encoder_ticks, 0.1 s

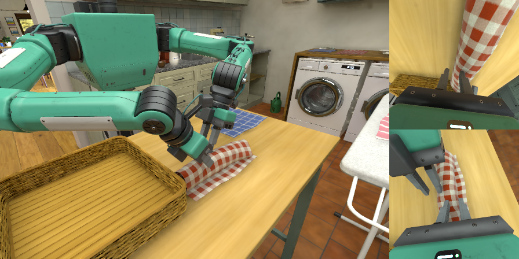R joints 75 33 -79 80 -78 65 -47, 686 -78 75, 2 57 -82, 100 -4 0, 23. L joints 81 21 -89 83 95 -66 -33, 636 -25 70, -2 -41 -91, 100 -4 0, 26. Torso joints 583. Base. Camera 985 -371 380, -67 59 -46, 67 74 -3
2897,2418,1144,2954,1158,2783,1508,23,2974,2291,1032,2996,3132,1299,1669,26,583,0,0,2048

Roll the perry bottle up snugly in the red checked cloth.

2905,2420,1144,2961,1153,2787,1516,26,2968,2263,1043,2919,3146,1284,1618,26,583,0,0,2048
